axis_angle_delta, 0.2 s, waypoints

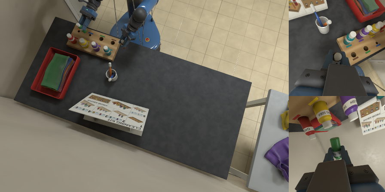R 451 -235 199, 89 -37 -26, 42 89 20, 27. L 500 32 151, 45 -46 -76, -71 -71 0, 27. Base. Camera 1008 255 1188, -17 -3 -98, -15 99 0

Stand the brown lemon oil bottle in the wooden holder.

right position: -0.9 2.4 -0.9; rotation: -0.77 -0.12 0.62 6.4; gripper: 0.1
left position: 0.0 0.0 0.0; gripper: 0.0
